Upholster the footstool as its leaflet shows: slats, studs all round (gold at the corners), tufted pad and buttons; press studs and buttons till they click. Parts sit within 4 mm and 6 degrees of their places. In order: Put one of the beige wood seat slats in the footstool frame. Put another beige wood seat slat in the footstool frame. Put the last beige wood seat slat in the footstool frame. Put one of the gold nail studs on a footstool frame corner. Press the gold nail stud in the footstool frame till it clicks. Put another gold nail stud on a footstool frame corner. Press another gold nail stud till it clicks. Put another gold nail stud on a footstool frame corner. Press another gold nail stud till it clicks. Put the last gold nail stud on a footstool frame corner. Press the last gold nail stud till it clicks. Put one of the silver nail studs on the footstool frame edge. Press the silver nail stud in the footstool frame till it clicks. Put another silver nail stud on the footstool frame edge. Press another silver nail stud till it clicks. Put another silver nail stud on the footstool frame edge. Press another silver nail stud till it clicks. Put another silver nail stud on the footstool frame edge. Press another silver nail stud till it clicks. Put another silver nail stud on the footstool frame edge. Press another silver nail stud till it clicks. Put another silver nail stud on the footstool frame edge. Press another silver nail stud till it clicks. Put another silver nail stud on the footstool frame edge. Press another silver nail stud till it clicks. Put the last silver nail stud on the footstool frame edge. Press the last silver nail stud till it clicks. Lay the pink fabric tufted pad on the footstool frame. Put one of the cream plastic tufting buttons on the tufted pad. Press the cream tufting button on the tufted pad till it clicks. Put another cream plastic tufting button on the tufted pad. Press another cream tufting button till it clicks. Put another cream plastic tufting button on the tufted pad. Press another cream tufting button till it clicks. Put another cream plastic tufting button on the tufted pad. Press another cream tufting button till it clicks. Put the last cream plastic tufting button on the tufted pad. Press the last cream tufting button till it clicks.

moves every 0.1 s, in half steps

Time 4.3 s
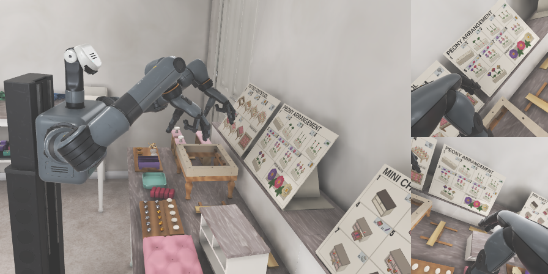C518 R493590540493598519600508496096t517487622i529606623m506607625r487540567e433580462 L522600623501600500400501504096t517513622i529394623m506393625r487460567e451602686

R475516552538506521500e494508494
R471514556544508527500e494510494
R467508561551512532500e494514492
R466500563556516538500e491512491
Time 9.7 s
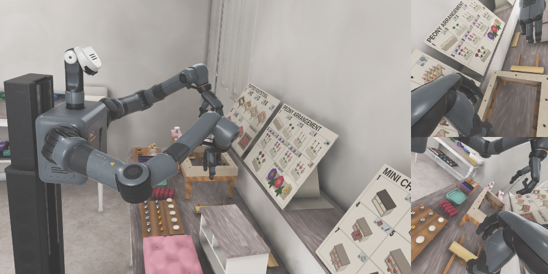C518 R517636568499600502482498598051t517512624i527580625m506580625r487540567e461613486 L514612652489599510411485544050t517487624i526421625m506421625r487460567e433605698

R521572539t500503500i500497500e511522530 L477534580507534512500t500497500i500502500m500502500
R521572539t500505500i500497500m500496500e510522531 L477534580508534511500t500496500
R520572537t499500500i500499500m500499500e511522533 L479534579508534511500t500495500i500503500m500503500
R520572537t500501500m500501500 L479534579510534511500t499500500i500501500m500501500
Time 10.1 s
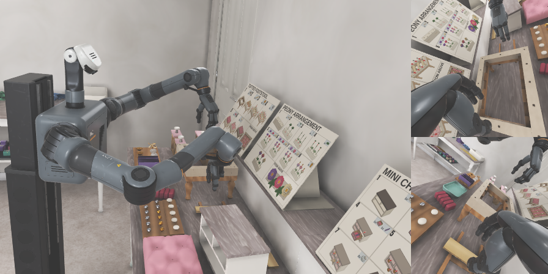C518 R521650575499600502482498598045t517516624i526577625m506577625r487540567e464618494 L510618667484597518425477561044t517484624i526423625m506423625r487460567e425605701

R522570538 L477534580509534509500t499500500i500499500
R520566534m500501500 L476534578511534508500i500499500m500499500
R516560530499500498500 L477534580513534507500
R509546518 L476532578513534507500
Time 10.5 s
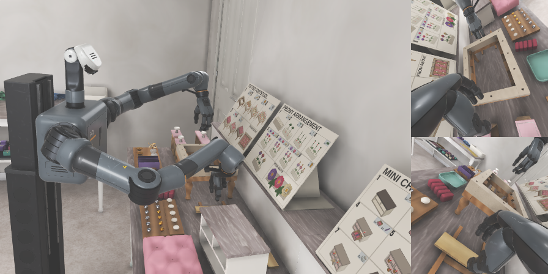C518 R526664583499600502482498598046t517515624i526578625m506578625r487540567e466623502 L505626685485594529444467576044t516484624i526423625m506423625r487460567e420606702

R504532507 L476534578513534507500
R501518502 L476534578513536507500t501500500
L474534579514536506500
L475538577514534504500
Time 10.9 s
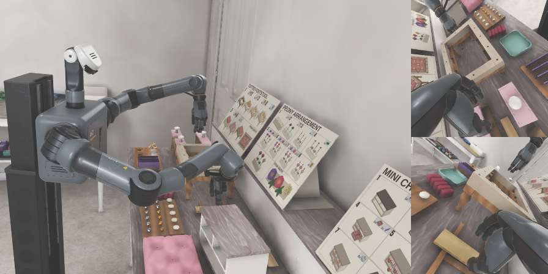C518 R526669584499600502482498598046t517515624i526578625m506578625r487540567e465625504 L500633702490591541467458585044t517484624i526423625m506423625r487460567e416606703

L476544574512532505500
L481556562510526506500
L486566541509518504500
L492562523505510502500
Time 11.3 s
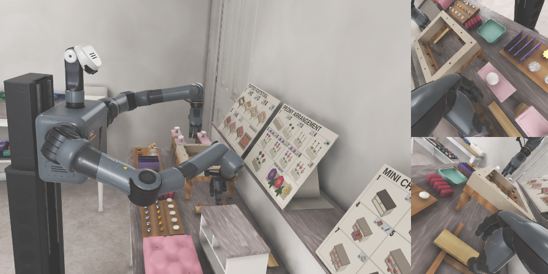C518 R526669584500600502482498598046t517515624i526578625m506578625r487540567e465625504 L496645716495587549486451586044t517484624i526423625m506423625r487460567e413609704

L496548509
L499528503502502499500
hold
hold
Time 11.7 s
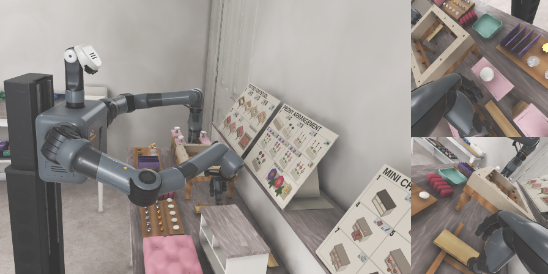C518 R526669584500600502482498598046t517515624i526578625m506578625r487540567e465625504 L495652717496586550488450586044t517484624i526423625m506423625r487460567e412612704

hold
R501512497
R500526496502500499500
R502540495
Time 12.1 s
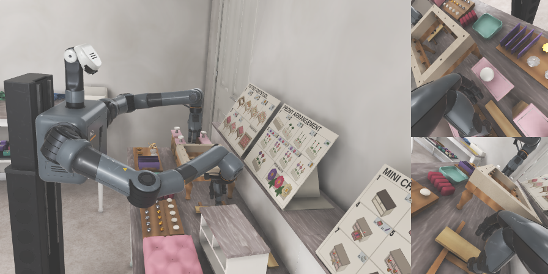C518 R526673583500600502482498598046t517515624i526578625m506578625r487540567e465626504 L495652717496586550488450586044t517484624i526423625m506423625r487460567e412612704

R502544495502498499500
R500536496
R499526498
R500514500
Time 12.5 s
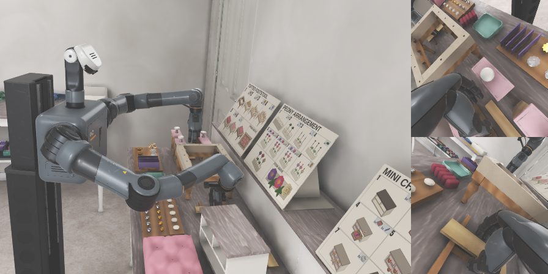C518 R527680583500600503481497598046t517515624i526578625m506578625r487540567e464629505 L495652717496586550488450586044t517484624i526423625m506423625r487460567e412612704

hold
R500500500
hold
Rt500503500i500497500m500497500
Rt500505500i500495500m500495500
Ri499495500m500495500
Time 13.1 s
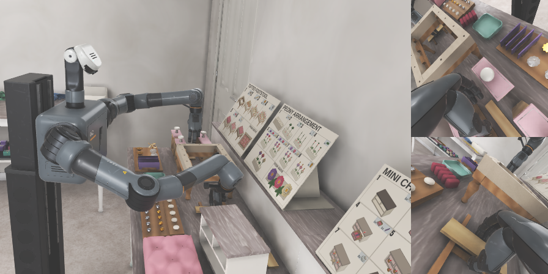C518 R527680583500600503481497598039t517519624i526574625m506575625r487540567e464630505 L495652717496586550488450586044t517484624i526423625m506423625r487460567e412612704

Rt500504500i499494500m500495500
Rt500504500i499494500m500495500
Rt500504500i499494500m500495500
Rt500499500i500500499m500495500
Rt500505499i500497499m500498499
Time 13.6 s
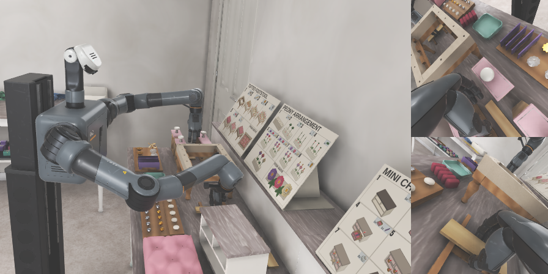C518 R527680583500600503481497598034t517519624i526570625m506569625r487540567e464630505 L495652717496586550488450586044t517484624i526423625m506423625r487460567e412612704

Rt501511498i500495499m500497499r500500498
Rt501516497i499493499m500496498r500500497
R500496500t501514497m500495498r500500497
R500482500t501514497i499492498m500494498r500500497
R501462502m500493498r500500497
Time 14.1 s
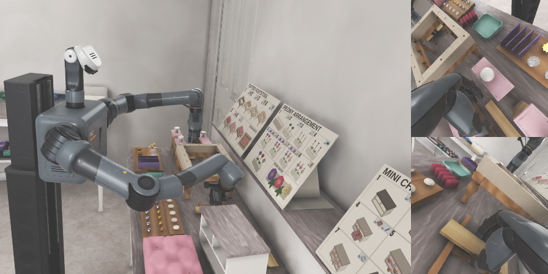C518 R527679583500600503481497598031t517522623i526569625m506570625r487540563e464629505 L495652717496586550488450586044t517484624i526423625m506423625r487460567e412612704

R506438508498500501500r500500497e513466502
R512416514497500499500e519454510
R517404518496500497500m500494498r500500497e519450519 Le499492503
R517400523496500497500e519448526
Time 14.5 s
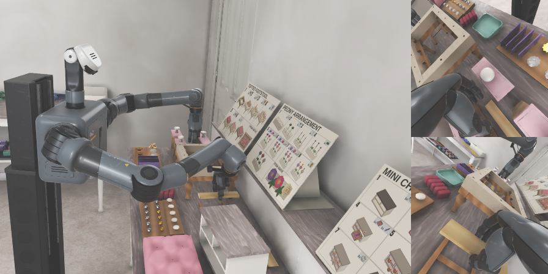C518 R529665585501600501481499598031t517522623i526569625m506569625r487540561e467621506 L495652717496586550488450586044t517484624i526423625m506423625r487460567e412611704

R516400530496498497500e520442537
R512404539494498497500r500501498
R503418557494500497500 L500500500
R492432574495500496500
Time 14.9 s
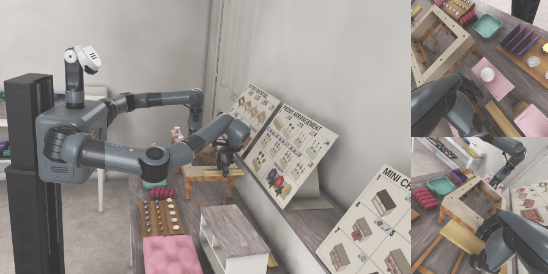C518 R531642594503600497480503598031t517522623i526569625m506569625r487541557e471609516 L495652717496586550488450586044t517484624i526423625m506423625r487460567e412611704

R479460588495500496500r500502499
R469482596495500496500
R464498598495500496500
R463504601495498496500
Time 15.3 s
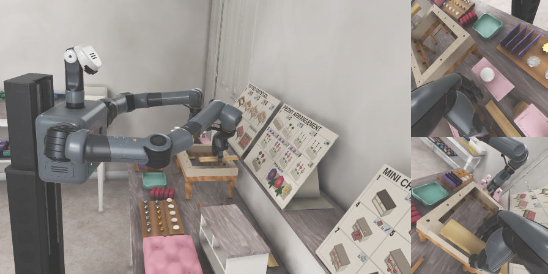C518 R525637614506600494480507598031t517522623i526569625m506569625r486542556e471604530 L495652717496586550488450586044t517484624i526423625m506423625r487460567e412611704

R462508599495498496500e487480570
R461506598495500496500e483478575
R465506591497500495500e478486575
R467508583498500496500
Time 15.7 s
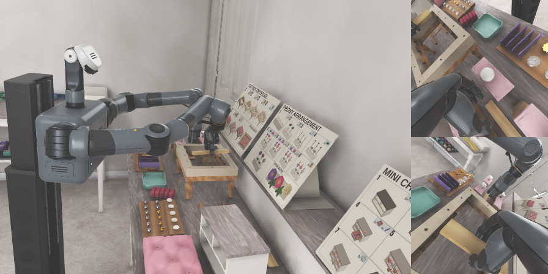C518 R517638635508599490480511597031t517522623i526569625m506569625r486543556e467600547 L495652717496586550488450586044t517484624i526423625m506423625r487460567e412610704

R477512560e475474556
R488514533499500498500e484474529
R497508511e495486512
R498504501
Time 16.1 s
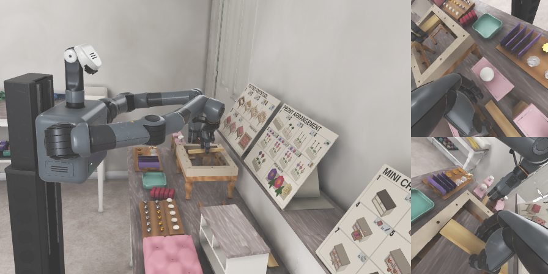C518 R514641644509599489480513597031t517522623i526569625m506569625r486543556e463596556 L495652717496586550488450586044t517484624i526423625m506423625r487460567e412611704

hold
hold
R502508499503500501500
R502516499504502503500
